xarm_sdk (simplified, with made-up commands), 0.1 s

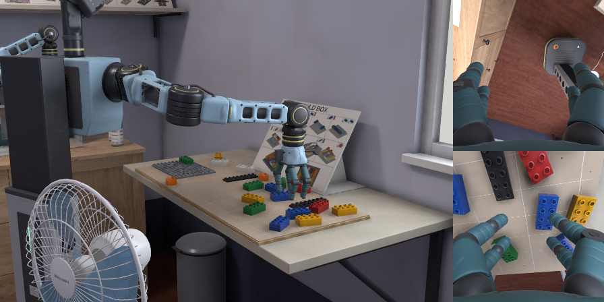R 213 -681 81, 1 2 -100, -55 -83 -2, 52, tips 19 -34 131, 19 34 131, -19 34 131, -19 -35 131. L 285 419 299, 0 0 -100, 0 -100 0, 112, tips 19 66 131, 19 -66 131, -19 -66 131, -19 66 131. Base. Camera -1062 -1314 510, 81 54 -22, 55 -83 -1
right.set_servo_cartesian([213.3, -680.6, 80.6, -179.0, 0.3, -33.6])
right.set_gripper_position(396)
right.move_thumb(18.6, -34.1, 130.7)
right.move_index(18.6, 34.2, 130.8)
right.move_middle(-18.6, 34.2, 131.0)
right.move_ring(-18.6, -34.7, 131.3)
left.set_servo_cartesian([285.3, 418.9, 299.3, 180.0, 0.0, 0.0])
left.set_gripper_position(850)
left.move_thumb(18.6, 66.1, 131.0)
left.move_index(18.6, -66.1, 131.0)
left.move_middle(-18.6, -66.1, 131.0)
left.move_ring(-18.6, 66.1, 131.0)
base.move(0.0, 0.0, 0.0)

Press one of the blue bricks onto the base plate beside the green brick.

right.set_servo_cartesian([199.8, -706.9, 73.2, -179.9, 0.2, -38.0])
right.set_gripper_position(399)
right.move_thumb(18.5, -34.5, 130.2)
right.move_index(18.6, 34.9, 130.3)
right.move_middle(-18.6, 35.1, 131.0)
right.move_ring(-18.6, -35.1, 130.9)
left.set_servo_cartesian([285.4, 419.0, 299.2, 180.0, 0.0, 0.0])
